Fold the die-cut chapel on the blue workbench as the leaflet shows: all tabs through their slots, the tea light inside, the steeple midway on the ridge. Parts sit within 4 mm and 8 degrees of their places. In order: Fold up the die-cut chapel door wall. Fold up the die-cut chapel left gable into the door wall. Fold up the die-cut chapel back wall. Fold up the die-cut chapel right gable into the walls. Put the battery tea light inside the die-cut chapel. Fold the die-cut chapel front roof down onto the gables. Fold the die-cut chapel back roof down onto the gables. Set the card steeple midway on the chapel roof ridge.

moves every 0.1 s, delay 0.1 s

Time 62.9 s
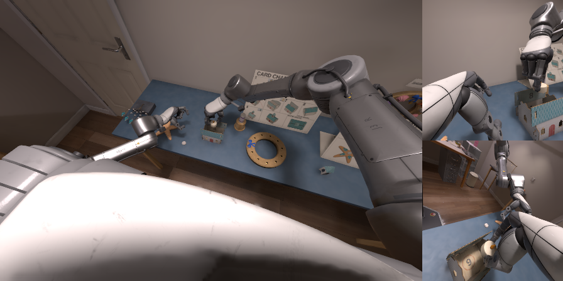C561 R503654362499600499402499478019t514525634i516570635m507548568r489547560e576558316 L466658368559579514474535410047t512491631i515404633m506453580r489457571e374611273 E518561

Rt500512498 Li501489500
Rt500512497 Lt499506499i501495499
Rt500512497 Lt499503499
Rt500512497
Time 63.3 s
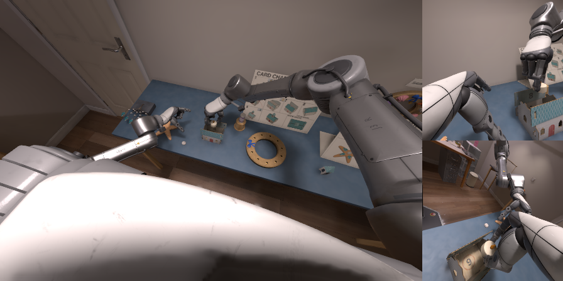C561 R503654362499600499402499478018t514525634i516570635m507548568r489547560e576558316 L466658368559579514474535410071t509508633i517389634m506453580r489457571e374611273 E518561

Rt500511498
Rt500511498
Rt500511498
Rt500512498
Rt500512498
Rt500512498
Rt500512497
Rt500512497
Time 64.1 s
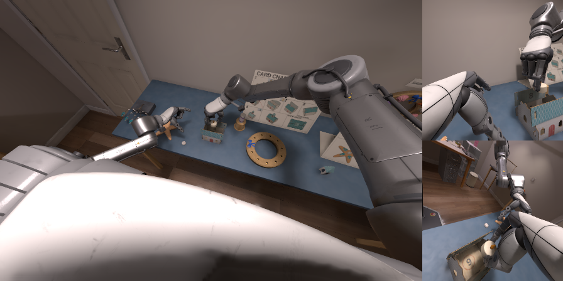C561 R503654362499600499402499478019t514525634i516570635m507548568r489547560e576558316 L466658368559579514474535410073t509510633i517388634m506453580r489457571e374611273 E518561

Rt500512497
Rt499511498
Rt499511498
Rt499511498
Rt499512498
Rt499512498
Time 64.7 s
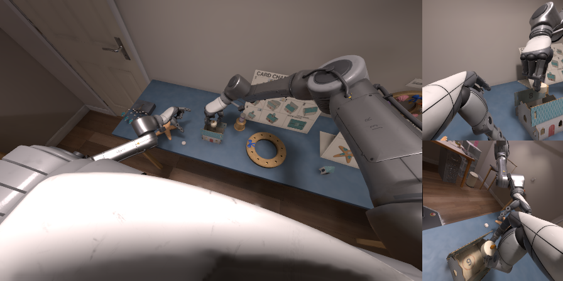C561 R503654362499600499402499478019t514525634i516570635m507548568r489547560e576558316 L466658368559579514474535410073t509510633i517388634m506453580r489457571e374611273 E518561

Rt499512498
Rt499512497
Rt499512497
Rt499512497
Rt499511498
